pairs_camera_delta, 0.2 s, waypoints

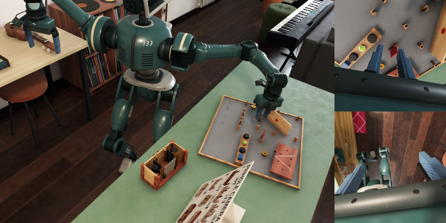R -489 -257 1134, -7 75 65, -95 -25 19, 110. L 430 21 1297, -8 71 70, 97 -9 21, 29. Base. Camera 976, 7 -75 -65

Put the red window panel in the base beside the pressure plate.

R: position x=+0 y=+0 z=+0 | L: position x=+49 y=-10 z=+18 rotation rx=-1.4 ry=-4.1 rz=-4.6 | base forward=+0 left=+0 turn_left=+0.0
